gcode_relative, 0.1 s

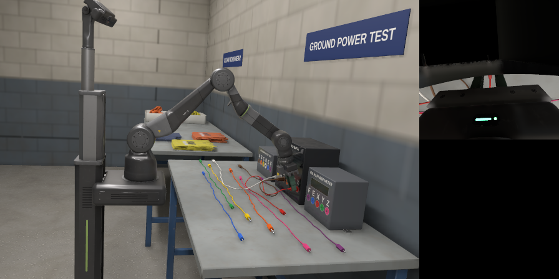R 733 -121 915, 33 1 -94, 2 -100 0, 23. Base. Camera 83 -1546 1370, 18 97 -17, 98 -17 7

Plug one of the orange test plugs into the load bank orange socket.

G91 G1 X-2.5 Y-0.2 Z5.7 A0.0 B0.0 C0.0 S28.6
